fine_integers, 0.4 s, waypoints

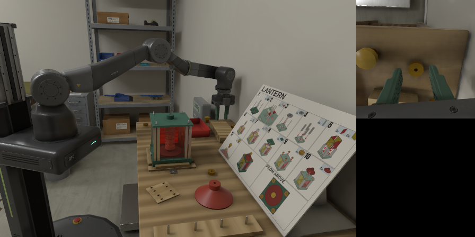R 645 495 32, 0 0 -100, 85 52 0, 39. Base. Camera 688 -660 406, -22 92 -32, 97 24 3
64537,49455,3226,-15368,-27378,5,3949,0,0,0

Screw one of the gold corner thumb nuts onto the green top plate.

64610,49463,1495,-15366,-27375,28,1449,-9,3,-1
